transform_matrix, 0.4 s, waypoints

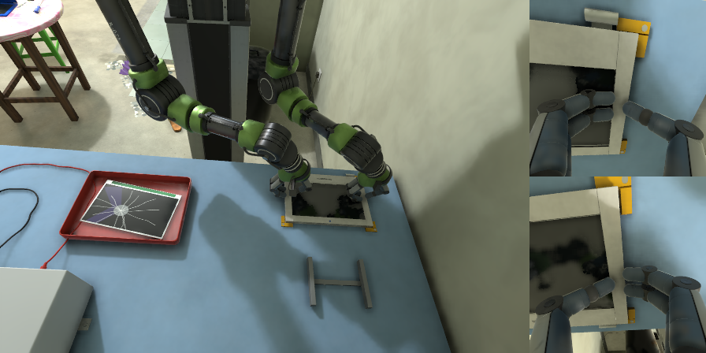R 343 225 12, 0 1 -100, -13 -99 -1, 9, tips 0 -12 129, 12 14 131, -12 14 131. L 371 464 11, 1 9 -100, 13 99 9, 9, tips 0 15 129, 12 -12 130, -12 -12 130. Base. Camera 783 37 712, -58 14 -80, 11 99 9
right matrix: 0.991 -0.133 0.004 0.343 -0.133 -0.991 0.010 0.225 0.003 -0.010 -1.000 0.012; gripper: 0.009; thumb: 0.000 -0.012 0.129; index: 0.012 0.014 0.131; middle: -0.012 0.014 0.131
left matrix: -0.992 0.127 0.008 0.371 0.127 0.988 0.086 0.464 0.003 0.087 -0.996 0.011; gripper: 0.009; thumb: 0.000 0.015 0.129; index: 0.012 -0.012 0.130; middle: -0.012 -0.012 0.130
base: 0.000 0.000 0.000

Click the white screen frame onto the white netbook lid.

right matrix: 0.991 -0.134 0.006 0.344 -0.134 -0.991 0.013 0.225 0.004 -0.013 -1.000 0.012; gripper: 0.012; thumb: 0.000 -0.014 0.129; index: 0.012 0.016 0.131; middle: -0.012 0.016 0.131
left matrix: -0.992 0.124 0.007 0.370 0.124 0.989 0.086 0.463 0.004 0.087 -0.996 0.010; gripper: 0.012; thumb: 0.000 0.017 0.129; index: 0.012 -0.013 0.130; middle: -0.012 -0.014 0.130
